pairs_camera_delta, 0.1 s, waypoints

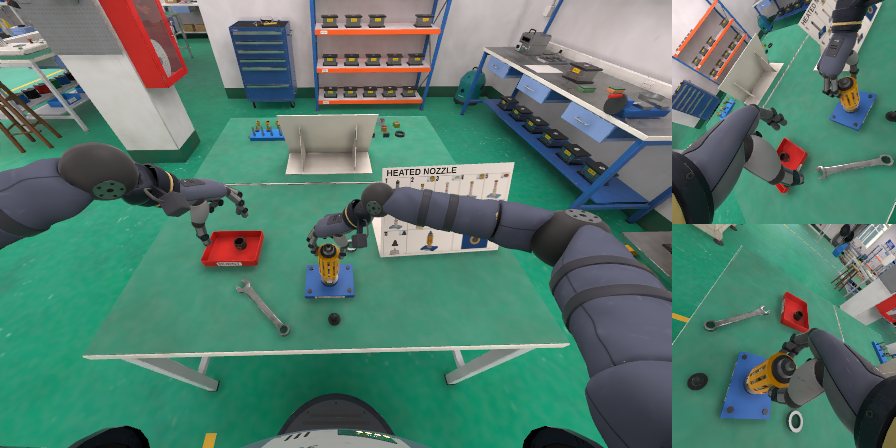R -21 77 637, -2 71 71, -97 -19 16, 50, tips 15 13 124, 23 78 125, 6 78 125, -10 43 56, -22 41 51. L -239 2 505, 0 67 74, -49 64 -58, 80, tips 15 1 125, 24 -94 126, 6 -94 125, -10 -41 67, -21 -39 60. Base. Head 0 48. Camera 686, 0 -67 -74

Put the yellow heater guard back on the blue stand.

R: position x=+1 y=+6 z=+5 rotation rx=+1.6 ry=+0.0 rz=+0.0 grip=-14 thumb thumb_x=+1 thumb_y=+30 thumb_z=-7 index index_x=-1 index_y=-16 index_z=-2 middle middle_x=-1 middle_y=-15 middle_z=-4 ring ring_x=+0 ring_y=+0 ring_z=+0 little little_x=+1 little_y=-1 little_z=+1 | L: position x=+0 y=+0 z=+0 rotation rx=+0.4 ry=+0.1 rz=-0.3 thumb thumb_x=+0 thumb_y=+0 thumb_z=+0 index index_x=+0 index_y=+0 index_z=+0 middle middle_x=+0 middle_y=+0 middle_z=+0 little little_x=+0 little_y=+0 little_z=+0 | head pan=-0.2 tilt=-0.4
